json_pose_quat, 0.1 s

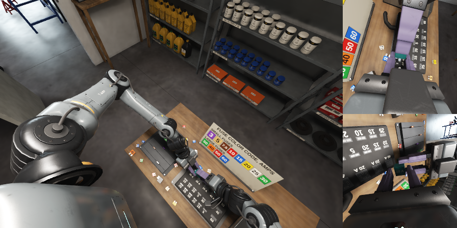R 359 32 136, -13 68 -72, -14 70 70, 39. L 352 67 116, 14 -69 -71, -98 -19 0, 27. Base. Camera 196 55 893, 26 40 -88, 84 -55 0
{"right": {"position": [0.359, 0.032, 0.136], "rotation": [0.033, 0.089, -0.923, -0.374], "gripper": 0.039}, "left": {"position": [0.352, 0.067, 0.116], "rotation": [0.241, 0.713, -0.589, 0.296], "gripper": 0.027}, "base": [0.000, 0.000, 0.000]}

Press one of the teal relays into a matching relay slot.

{"right": {"position": [0.358, 0.038, 0.130]}, "left": {"gripper": 0.017}}
